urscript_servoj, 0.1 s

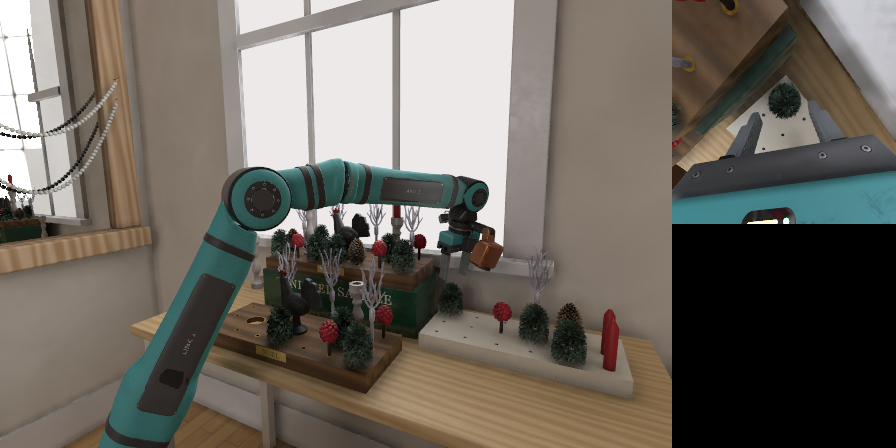R joints 28 23 73 10 84 84, 813 -349 155, 7 16 -98, 92 -38 0, 65. Camera -162 -694 445, 78 60 -15, 61 -79 -2
servoj([0.4812, 0.4074, 1.2768, 0.1753, 1.4701, 1.4637])
rq_move(105)

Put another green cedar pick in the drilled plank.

servoj([0.4808, 0.4054, 1.2893, 0.1750, 1.4561, 1.4647])
